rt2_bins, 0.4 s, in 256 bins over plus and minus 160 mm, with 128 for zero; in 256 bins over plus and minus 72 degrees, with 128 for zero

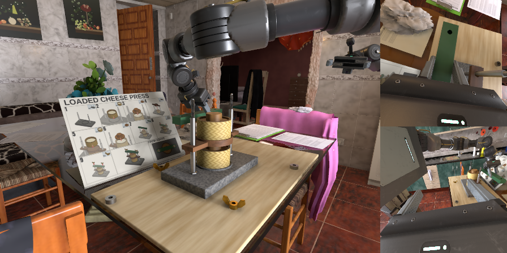R 360 -97 371, -35 93 -10, 93 36 10, 110. L 603 396 188, 25 -62 -75, -93 -37 -1, 40. Base. Camera -129 855 337, 86 -46 -23, -48 -88 -1

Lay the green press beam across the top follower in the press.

0 128 128 128 128 128 128 0 91 151 184 128 128 127 186 128 128 128
